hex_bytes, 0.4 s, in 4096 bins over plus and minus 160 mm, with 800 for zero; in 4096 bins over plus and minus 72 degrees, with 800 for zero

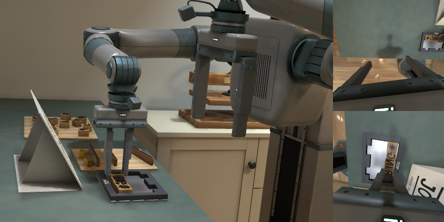R -91 427 1274, 0 100 1, -95 0 -31, 33. L 115 206 954, 0 100 0, -47 0 88, 128. Base. Camera 467, 2 20 98, 100 -9 0

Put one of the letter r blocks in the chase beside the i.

8017FF80B7FF805801C9F800800800800800800000800800800
